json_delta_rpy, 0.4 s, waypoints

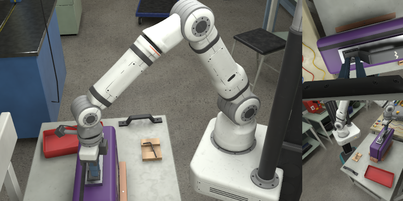R 402 390 974, 0 0 -100, 33 -94 0, 13. Base. Camera -68 1035 1793, 32 -74 -59, -92 -39 -2

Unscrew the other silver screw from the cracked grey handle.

{"arm": {"position": {"x": 0.1, "y": 5.5, "z": 0.0}, "rotation": {"roll": 0.0, "pitch": 0.0, "yaw": -45.7}}, "base": {"forward": 0.4, "left": 0.0, "turn_left": 0.0}}
